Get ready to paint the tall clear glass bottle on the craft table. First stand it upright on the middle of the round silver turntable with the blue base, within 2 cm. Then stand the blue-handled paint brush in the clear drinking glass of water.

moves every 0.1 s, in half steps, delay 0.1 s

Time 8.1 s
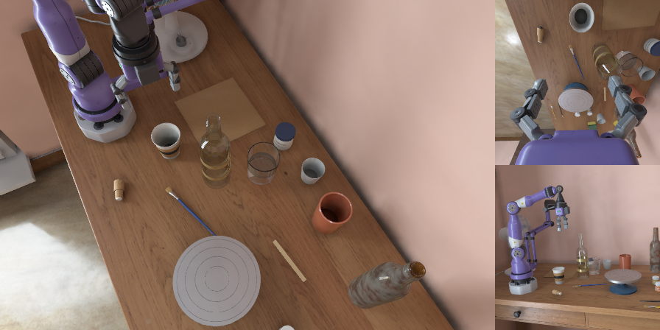C563 R463635354500600500588500548082

hold
R504502501497496497500
R509506501493492492500
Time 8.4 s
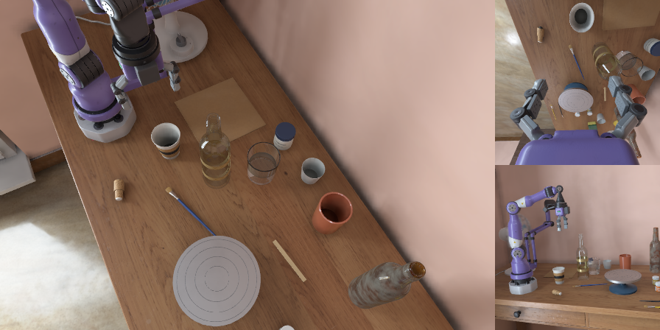C563 R463635354500600500588500548082

R515508499489486485500
R519512500483482480500
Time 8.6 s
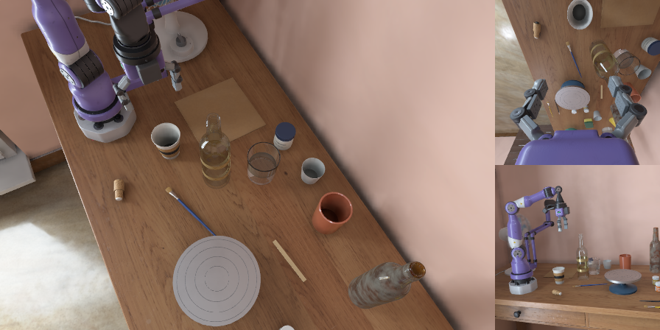C563 R464636354504600496586498551082

R523512501480480477500
R525512500480480477500
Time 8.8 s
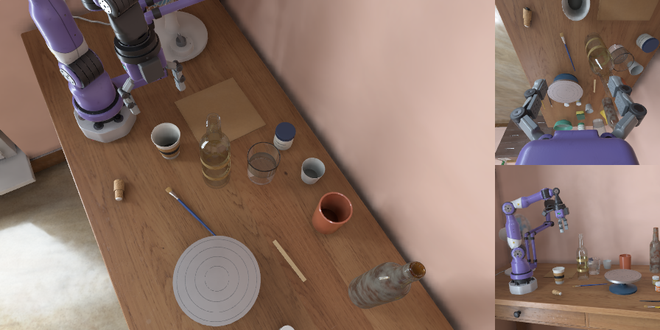C563 R466637354513599490581495558082

R526514502480480477500
R524514503477478476500
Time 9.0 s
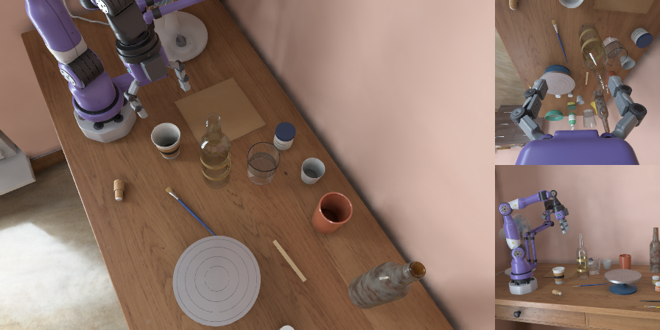C563 R469639354523596484576493564082

R524512503477478476500
R524512503478480478500
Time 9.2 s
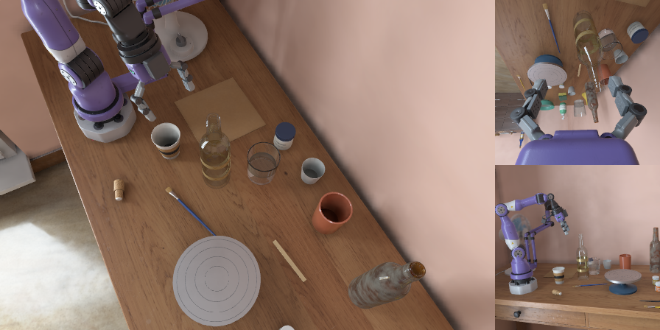C563 R472640354533592478570492571082

R526512502476482478500
R525512500475482476500
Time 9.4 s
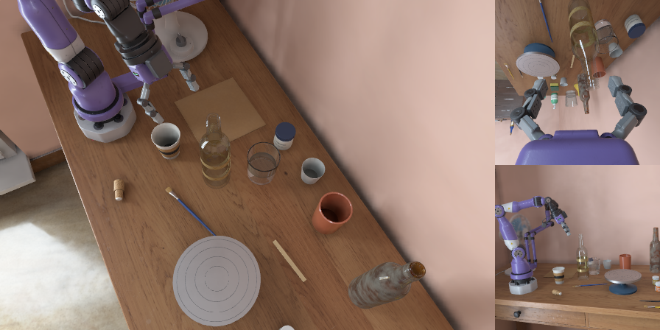C563 R475642355542587473563493577082

R523512501475482476500
R521510501476484478500
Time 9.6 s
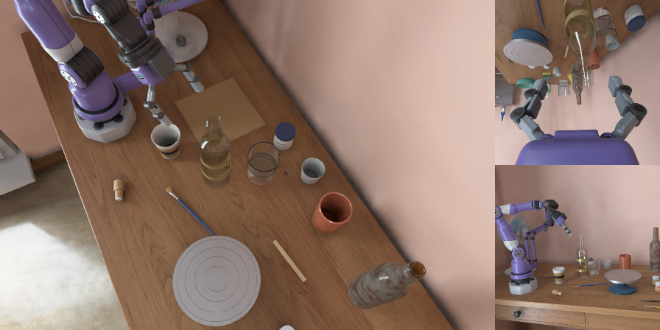C563 R477643355552580469557495582082

R518508503482486483500
R513506502487490487500
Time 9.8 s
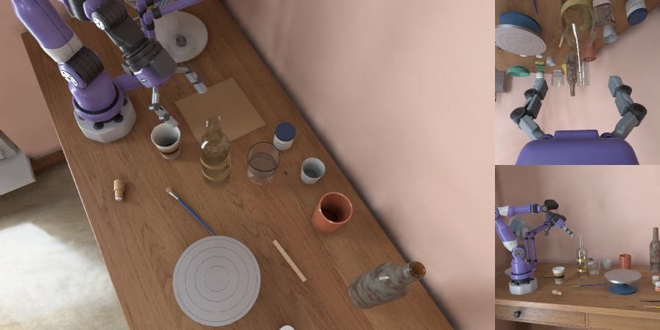C563 R479644355558574466553497585082

R509504501491494492500
hold
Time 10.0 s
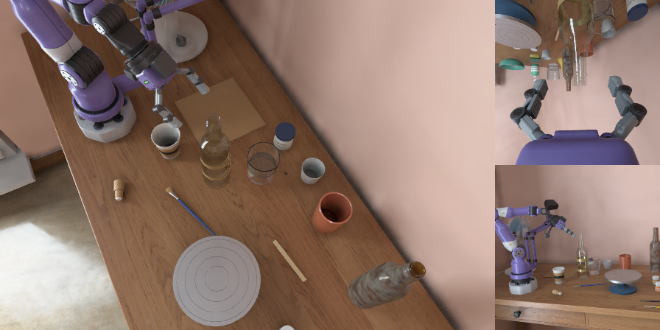C563 R481645355564568464549500587082

hold
R501502497
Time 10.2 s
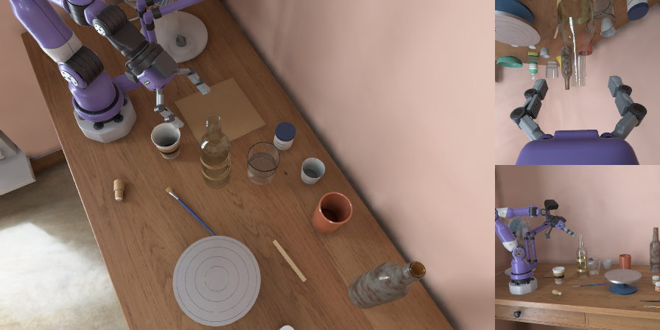C563 R481645355564568464549500587082

R512514492
R523526486
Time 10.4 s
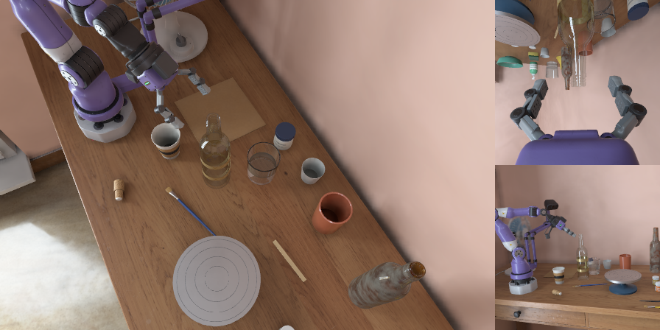C563 R482646355564567464549500587082

R530534484
R534534481500500500460
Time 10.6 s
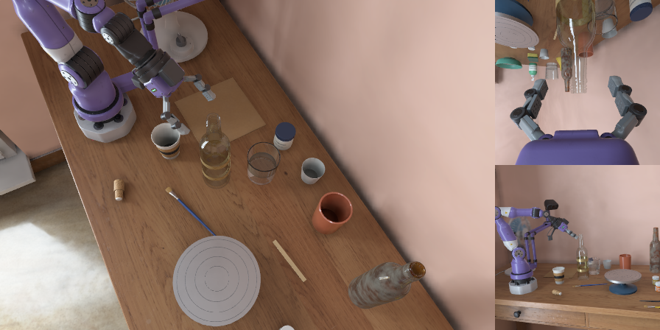C563 R485649353564568464549500587082

R530530484500500500460
R523524486499500498460
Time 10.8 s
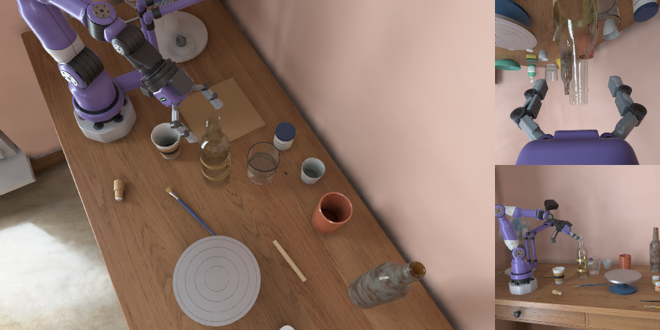C563 R488653351564568464549500587082

R512514492499500498460
R504504499500500500460
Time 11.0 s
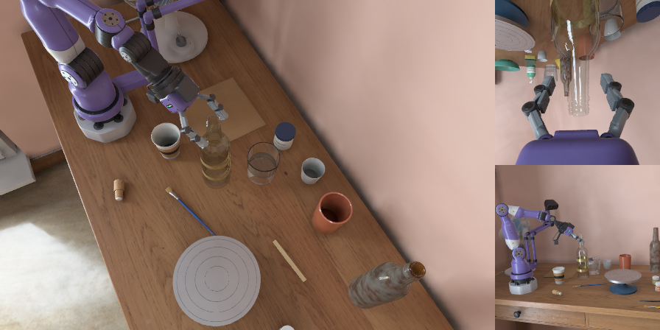C563 R491655350564567464549500587055

R500500500500500500460
R500500500500500500460
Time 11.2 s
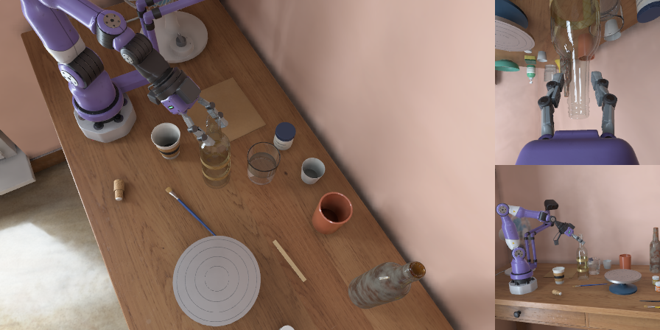C563 R491655350564568464549500587041

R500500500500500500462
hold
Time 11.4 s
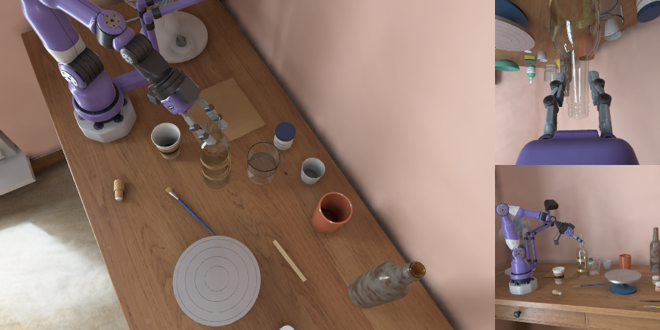C563 R491655350564567464549500587032

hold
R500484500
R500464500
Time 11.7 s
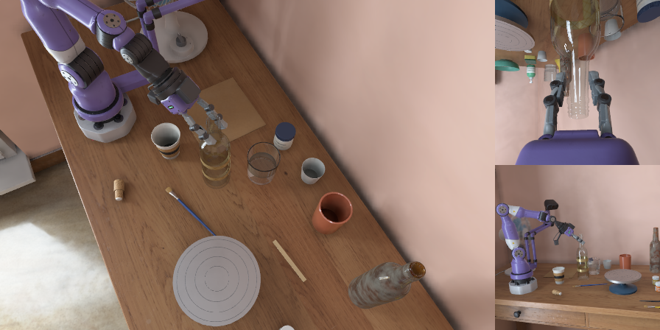C563 R491655350564568464549500587032

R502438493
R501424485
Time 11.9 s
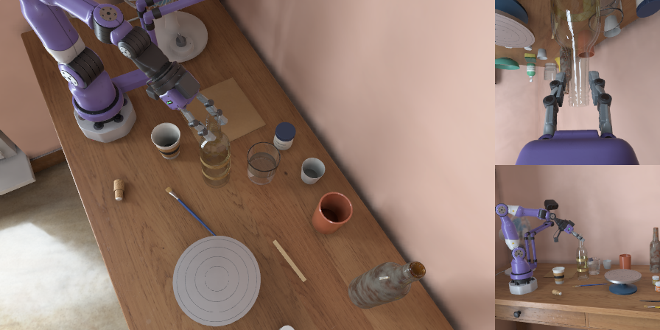C563 R491650349564568464549500587033

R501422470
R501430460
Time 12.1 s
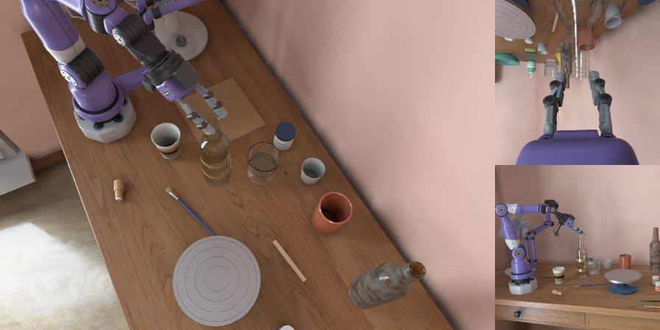C563 R491641347564568464549500587033

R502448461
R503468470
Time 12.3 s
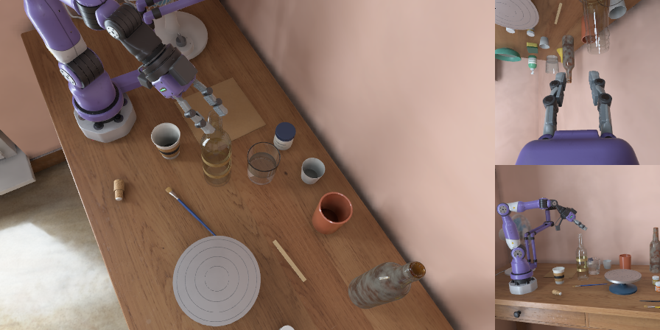C563 R491634343564568464549500587032

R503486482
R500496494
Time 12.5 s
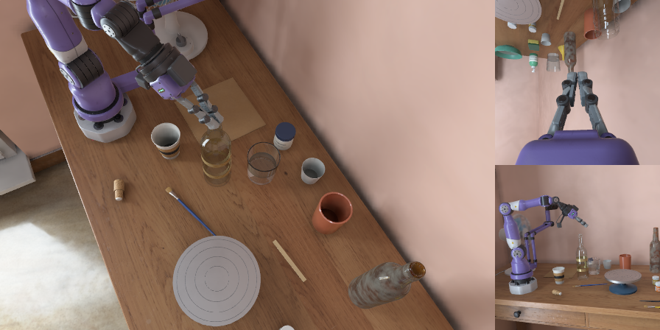C563 R491631340564568464549500587000

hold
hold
